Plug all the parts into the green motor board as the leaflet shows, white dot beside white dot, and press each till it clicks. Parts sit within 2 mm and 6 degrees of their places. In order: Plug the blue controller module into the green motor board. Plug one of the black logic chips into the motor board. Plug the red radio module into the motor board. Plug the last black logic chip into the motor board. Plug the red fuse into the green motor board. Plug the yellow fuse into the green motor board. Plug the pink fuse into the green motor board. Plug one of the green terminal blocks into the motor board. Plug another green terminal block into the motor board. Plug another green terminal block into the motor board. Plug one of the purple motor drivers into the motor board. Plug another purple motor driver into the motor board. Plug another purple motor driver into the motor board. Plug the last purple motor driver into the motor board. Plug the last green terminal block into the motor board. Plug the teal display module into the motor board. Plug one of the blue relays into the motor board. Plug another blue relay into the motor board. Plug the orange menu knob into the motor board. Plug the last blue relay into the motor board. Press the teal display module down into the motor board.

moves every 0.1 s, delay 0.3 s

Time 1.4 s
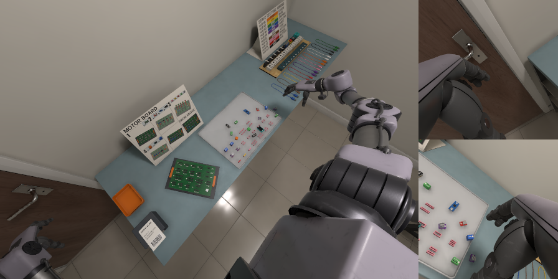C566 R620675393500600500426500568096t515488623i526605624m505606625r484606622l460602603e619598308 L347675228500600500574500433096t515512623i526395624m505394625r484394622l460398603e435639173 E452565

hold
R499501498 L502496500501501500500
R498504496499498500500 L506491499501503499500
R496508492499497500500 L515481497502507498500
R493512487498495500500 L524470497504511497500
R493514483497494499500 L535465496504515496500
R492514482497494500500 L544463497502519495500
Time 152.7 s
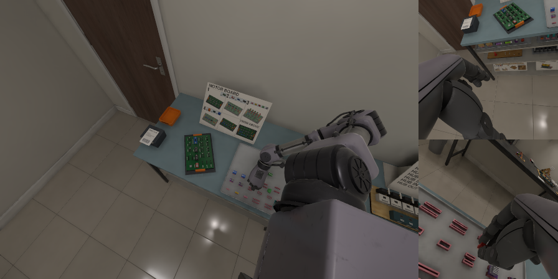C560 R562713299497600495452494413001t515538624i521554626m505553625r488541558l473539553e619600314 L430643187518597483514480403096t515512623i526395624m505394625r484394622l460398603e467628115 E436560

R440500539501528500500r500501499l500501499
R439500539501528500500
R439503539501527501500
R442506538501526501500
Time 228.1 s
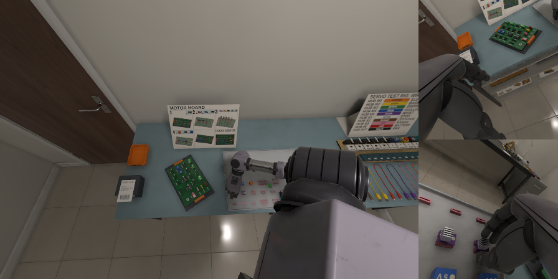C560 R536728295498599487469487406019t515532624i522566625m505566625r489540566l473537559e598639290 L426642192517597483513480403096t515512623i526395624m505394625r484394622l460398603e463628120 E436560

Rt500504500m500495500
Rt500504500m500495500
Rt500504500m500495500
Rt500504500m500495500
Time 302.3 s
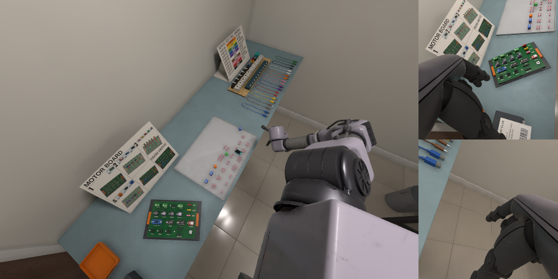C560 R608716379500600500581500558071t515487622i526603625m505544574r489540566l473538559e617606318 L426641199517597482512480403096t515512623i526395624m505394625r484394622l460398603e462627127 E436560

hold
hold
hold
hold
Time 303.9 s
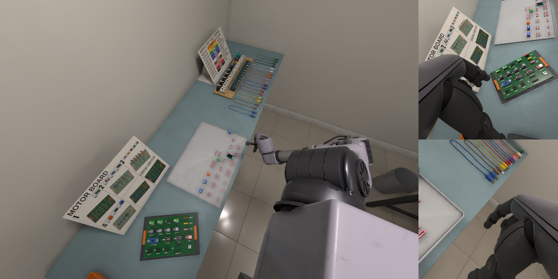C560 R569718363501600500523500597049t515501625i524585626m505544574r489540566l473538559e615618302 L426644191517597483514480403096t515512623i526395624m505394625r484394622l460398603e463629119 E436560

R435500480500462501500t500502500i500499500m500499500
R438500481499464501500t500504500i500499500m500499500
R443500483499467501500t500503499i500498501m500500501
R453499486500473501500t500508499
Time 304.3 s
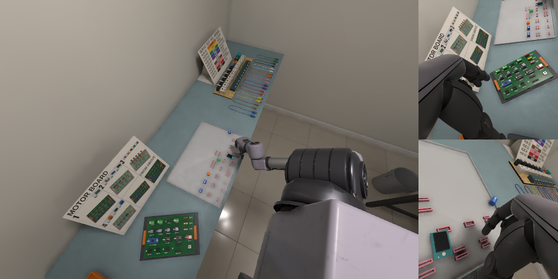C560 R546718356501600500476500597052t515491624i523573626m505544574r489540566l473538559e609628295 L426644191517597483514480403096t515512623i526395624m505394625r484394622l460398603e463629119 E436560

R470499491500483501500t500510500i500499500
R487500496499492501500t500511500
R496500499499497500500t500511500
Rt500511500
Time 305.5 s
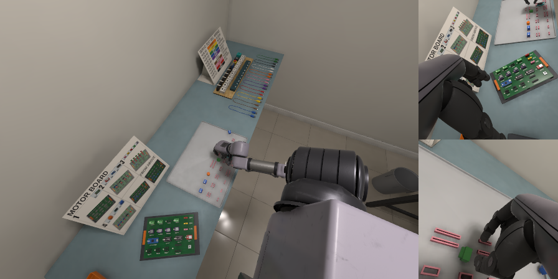C560 R515718347500600500424500565010t516526623i522559623m505544573r489540565l473538558e597640291 L426644191517597483514480403096t515512623i526395624m505394625r484394622l460398603e463629119 E436560

hold
R502503502491501506500
R503506505483501511500
R505506508480501513500
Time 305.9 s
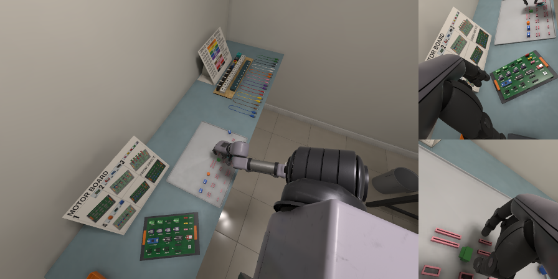C560 R515718347500600500424500565020t515522624i523571625m505544574r489540566l473538560e597640291 L426644191517597483514480403096t515512623i526395624m505394625r484394622l460398603e463629119 E436560

R504507506479501513500
R504507505480502512500
R503505505483502510500
R503505505484501509500
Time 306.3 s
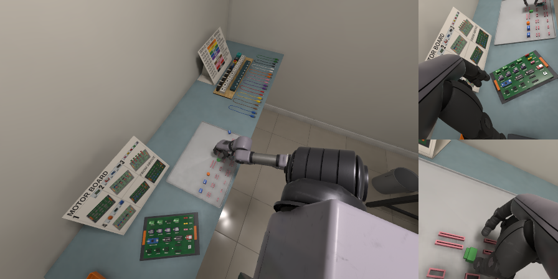C560 R515720347490598484425503566020t515522624i523571625m505544574r489540566l473538560e599635300 L426644191518597483514480403096t515512623i526395624m505394625r484394622l460398603e463629119 E436560

R503506505484501510500
R502505505484501510500
R500503503488501508500
hold
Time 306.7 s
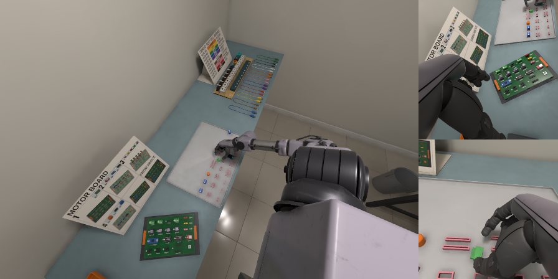C560 R516722348474588459426509566020t515522624i523571625m505544574r489540566l473538560e597630312 L426644191517597483514480403096t515512623i526395624m505394625r484394622l460398603e463629119 E436560

R500500500
hold
hold
R500506498
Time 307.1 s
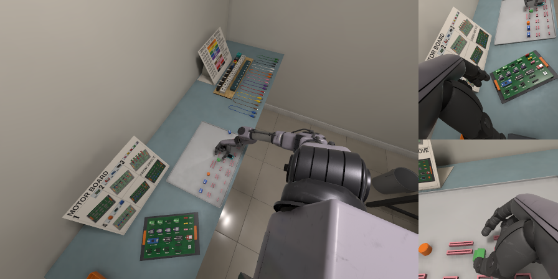C560 R516724349463574445425511566020t515522624i523571625m505544574r489540566l473538560e592630317 L426644191517597483514480403096t515512623i526395624m505394625r484394622l460398603e463629119 E436560

R499515495500499500500
R498518494
R497515496
R498510498
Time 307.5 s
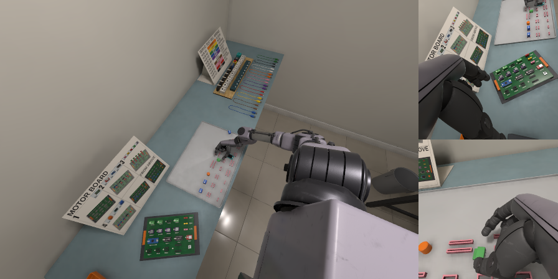C560 R517726349463574444425512565020t515522624i523571625m505544574r489540566l473538560e591630317 L426644191517597483514480403096t515512623i526395624m505394625r484394622l460398603e463629119 E436560

R499506498
R500503499
hold
R500501500
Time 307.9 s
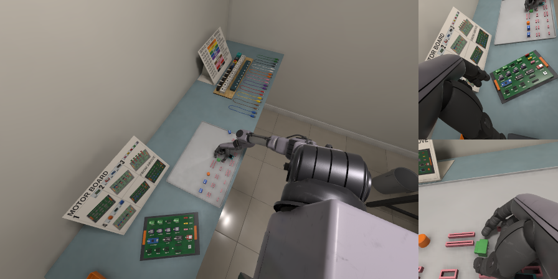C560 R515731347463574444425512565020t515522624i523571625m505544574r489540566l473538560e587635314 L426644191517597483514480403096t515512623i526395624m505394625r484394622l460398603e463629119 E436560

hold
Rt499501500i500501500
Rt499504500i500498500
Rt499505500i500497500
hold
Rt499505500i500497501
Rt499505500i500497501
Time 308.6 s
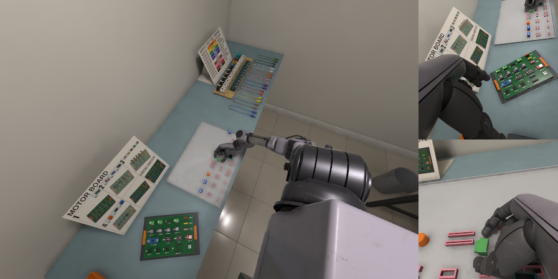C560 R515732347463574444425512565019t516523624i523570625m505544574r489540566l473538560e586636314 L426644191517597483514480403096t515512623i526395624m505394625r484394622l460398603e463629119 E436560

Rt500504500i500496500
Rt500504500i499494500
Rt500504500i500494500
Rt500501499i500498499
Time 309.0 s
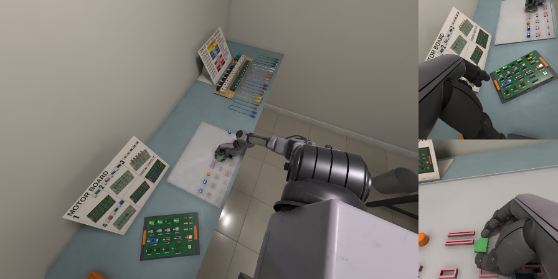C560 R516732347463574444425512565012t515528624i522567626m505544574r489540566l473538560e586636314 L426644191517597483514480403096t515512623i526395624m505394625r484394622l460398603e463629119 E436560

Rt501505498i500494497m500500498r500500498l500500498
Rt501507498i500493497m500500497r500500497
Rt501508498m500500497l500500497
R500498500m500500497r500500497
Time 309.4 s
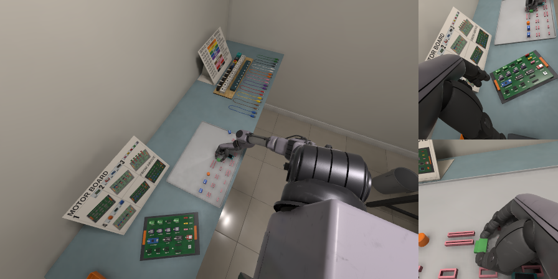C560 R515732347463574444425512565009t515529625i522564626m505543574r489540566l473538560e586636314 L426644191517597483514480403096t515512623i526395624m505394625r484394622l460398603e463629119 E436560

R500495500m500500497r500500497l500500498
R500489500m500500497l500500498
R500482501m500500497r500500497l500500498
R500478502
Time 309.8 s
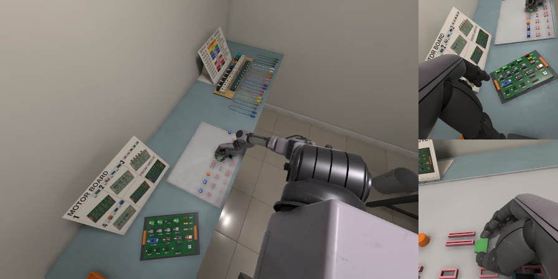C560 R515731347463574444425512565008t515530624i522563625m505544571r489540563l473538557e586636314 L426644191517597483514480403096t515512623i526395624m505394625r484394622l460398603e463629119 E436560

R499478501m500500497r500501498l500501498
R497485500504500497500
R493493499510500493500
R490498498514500491500m500501499r500501499l500501499
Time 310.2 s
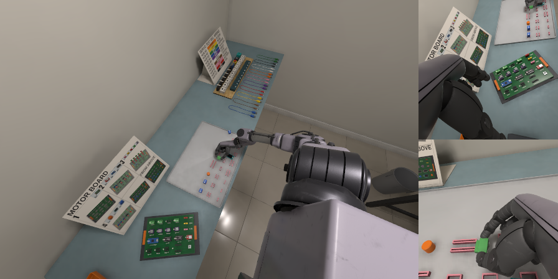C560 R515724347464575444425512565008t515530624i522563625m505544567r489540559l473538555e592631316 L426644191518597483514480403096t515512623i526395624m505394625r484394622l460398603e463629119 E436560

R488498498516500491500
R488498500517501490500
R488499500518501489500
R486500499520501488500
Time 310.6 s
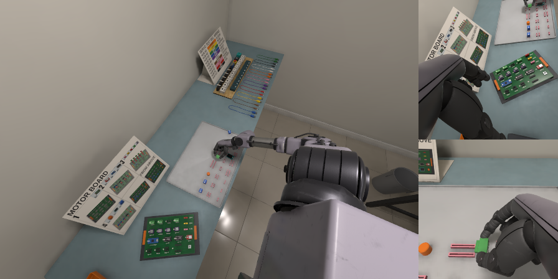C560 R513721347472585456426510566008t515530624i522563625m505544565r488541558l473539553e596630313 L426644191517597483514480403096t515512623i526395624m505394625r484394622l460398603e463629119 E436560

R486500499521500487500
R485500499522500486500
R486501499522501486500
R485501499522501485500
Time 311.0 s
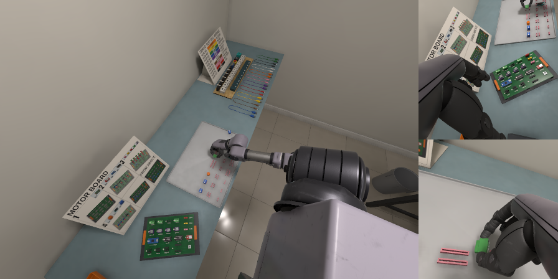C560 R508721348487597481427504568009t515530624i522563625m505545565r488542558l472539552e594639300 L426644191517597483514480403096t515512623i526395624m505394625r484394622l460398603e463629119 E436560

R485502499523500485500
R485502499522500486500
R486503498522501485500
R486503498522501485500
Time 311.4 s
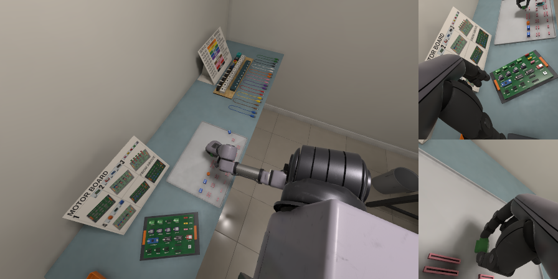C560 R504721349505600508428498569009t515530624i522563625m505545565r488542558l472539552e583649284 L426644191517597483514480403096t515512623i526395624m505394625r484394622l460398603e463629119 E436560

R485502499522500485500
R486502500522499486500
R488506500519499488500
R494516499
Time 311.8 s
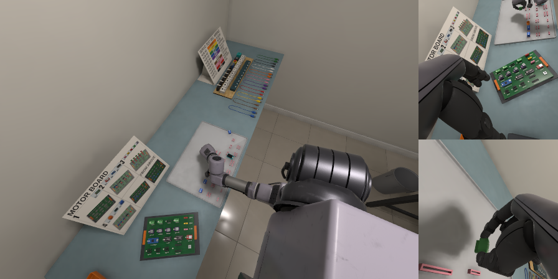C560 R498721350528586542427491568009t515530624i522563625m505545565r488542558l472539552e568655273 L426644191517597483514480403096t515512623i526395624m505394625r484394622l460398603e463629119 E436560

R498521500504500498500
R501513501
hold
hold
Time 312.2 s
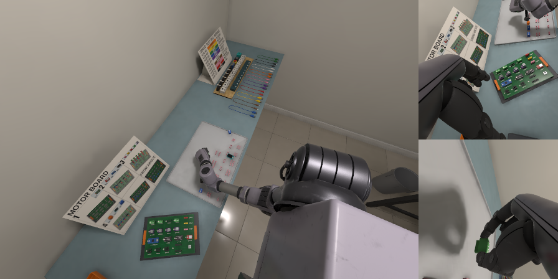C560 R494725350538571559425487565009t515530624i522563625m505545565r488542558l472539552e558657271 L426644191517597483514480403096t515512623i526395624m505394625r484394622l460398603e463629119 E436560

hold
R500505500503500499500t502506499i499494499
R500509500506500499500t502505499i499495499
R499509499505500500500t502504499i499496499m500500501r500500501l500500501
R500507500t502503499m500499502
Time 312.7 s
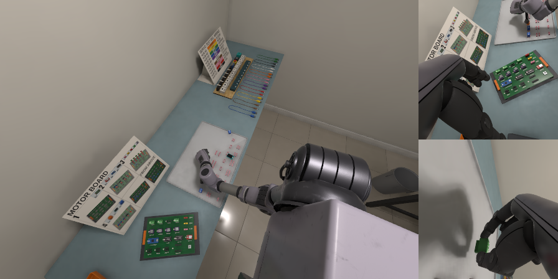C560 R494727350538571559425487565009t515530624i522563625m505545565r488542558l472539552e556657272 L426644191517597483514480403096t515512623i526395624m505394625r484394622l460398603e463629119 E436560

R501505500m500499503r500500502l500499502
R500503500t501503499i500497499
Rm500500502r500499502
Rl500500501
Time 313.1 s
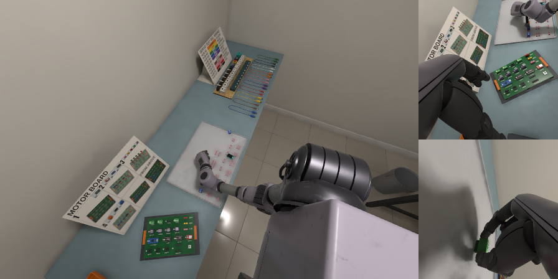C560 R494730350539567563425483564009t516530624i522564626m505544566r488542558l472539553e554657274 L426644191517597483514480403096t515512623i526395624m505394625r484394622l460398603e463629119 E436560

Rm500500501r500499502
Rt501502500m500500501l500500501
Ri500498500
Rt500501500i500499500r500500499
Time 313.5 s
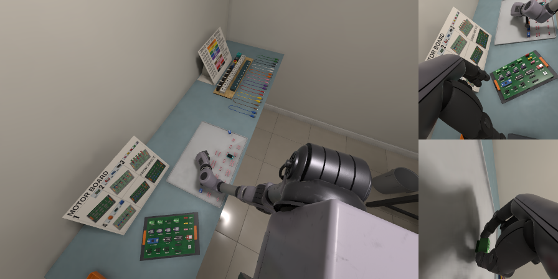C560 R494731350539567563425483564009t516530624i522564625m505544569r489541561l473539555e553657274 L426644191517597483514480403096t515512623i526395624m505394625r484394622l460398603e463629119 E436560

Rt500500499i500501500m500500499l500500499
Rt500499500
Ri500501500
Rt500498500i500501500
Rt500497500i500503500
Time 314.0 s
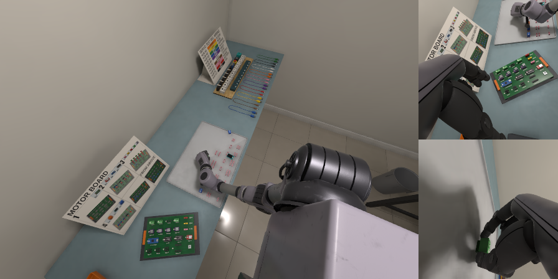C560 R494731350539567563425483564010t515529624i522565626m505544569r489541561l473538555e553657274 L426644191517597483514480403096t515512623i526395624m505394625r484394622l460398603e463629119 E436560

Rt500496500i500504500
Rt500496500m500500503r500500502l500500502
Rt500497500i500502500m500500504r500500504l500499504
Ri500501500m500500505r500500504
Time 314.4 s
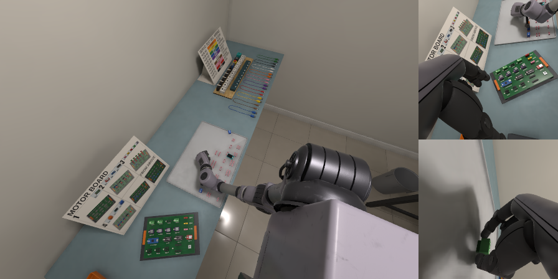C560 R494731350539567563425483564014t515527624i522567626m505544568r489541561l473538555e553657274 L426644191517597483514480403096t515512623i526395624m505394625r484394622l460398603e463629119 E436560

Rt500498501i500501500r500500503
Rm500500502l500500501
Rl500500501
Rr500500501
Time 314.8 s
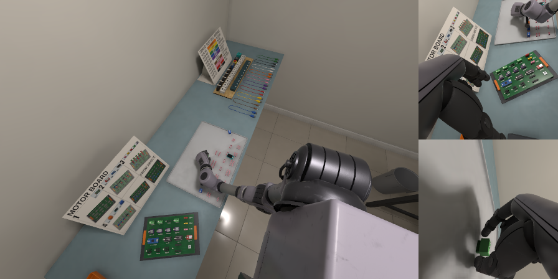C560 R494731350539567563425483564018t515524624i523570626m505544573r489540564l473538558e553657274 L426644191517597483514480403096t515512623i526395624m505394625r484394622l460398603e463629119 E436560

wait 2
R500497499
R499494498
R498489497
R498485496499500501500
R501482499490499505500
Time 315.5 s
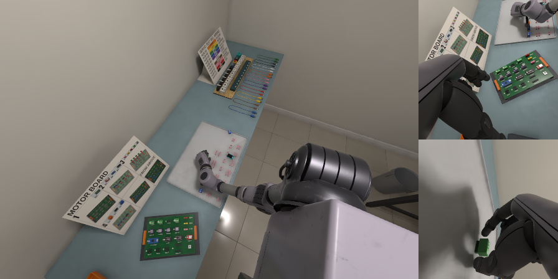C560 R494730350539567563425483564020t515522625i523570626m505544574r489540566l473538559e554657273 L426644191517597483514480403096t515512623i526395624m505394625r484394622l460398603e463629119 E436560

R503480503481498510500
R503483506476498513500
R502489506475498514500
R502493505475498514500
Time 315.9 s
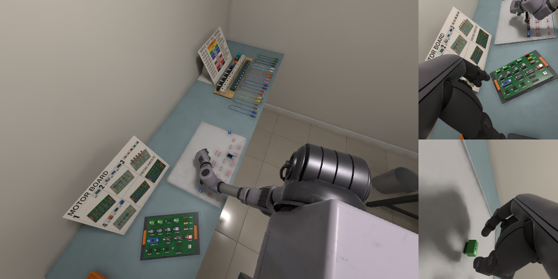C560 R493725349537572559425485565020t515522625i523570626m505544574r489540566l473538559e558657271 L426644191517597483514480403096t515512623i526395624m505394625r484394622l460398603e463629119 E436560

R503493505475498515500
R503494505475498514500
R503494504476498513500
R502496503484499508500
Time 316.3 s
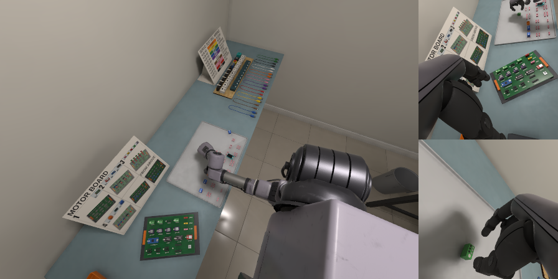C560 R494720351516595527425494566020t515522625i523570626m505544574r489540566l473538559e568655276 L426644191518597483514480403096t515512623i526395624m505394625r484394622l460398603e463629119 E436560

hold
R499501499498500501500
hold
hold
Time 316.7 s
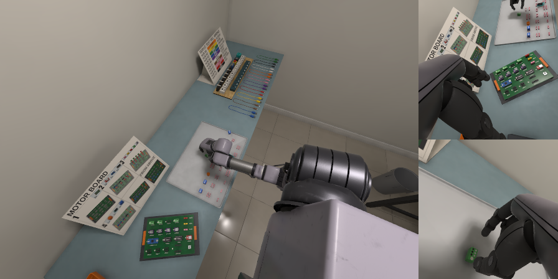C560 R495718351501600500424500565020t515522625i523570626m505544574r489540566l473538559e577650289 L426644191518597483514480403096t515512623i526395624m505394625r484394622l460398603e463629118 E436560

hold
Rt500496500i500505501m500500504
Rt500486501i502517502m500502521
Rt500474500i502524501m500523542
Rt500473499i503529498m500555545
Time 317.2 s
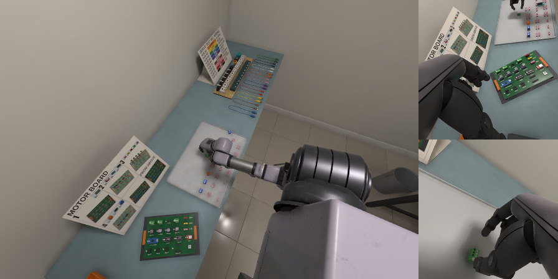C560 R494718351500600500424500565020t515522625i523570626m505544574r489540566l473538559e577650290 L426644191517597483514480403096t515512623i526395624m505394625r484394622l460398603e463629119 E436560

Rt500478497m500554529
Rm500537510
Rm500518500
hold
